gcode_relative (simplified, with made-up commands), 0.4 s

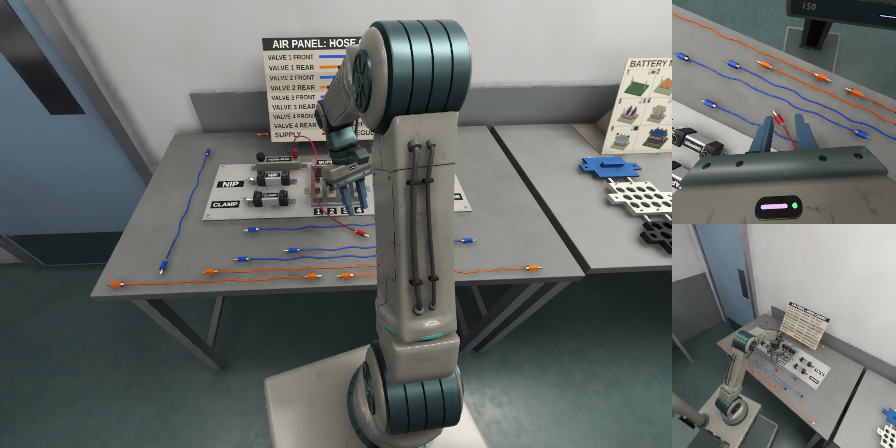R 464 -71 120, -41 -12 -90, -26 97 -1, 30. Base. Camera -3 127 656, 61 -19 -77, -30 -96 0

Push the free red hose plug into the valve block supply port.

G91 G1 X1.8 Y-6.9 Z-22.1 A-1.6 B6.1 C10.8 S30.3
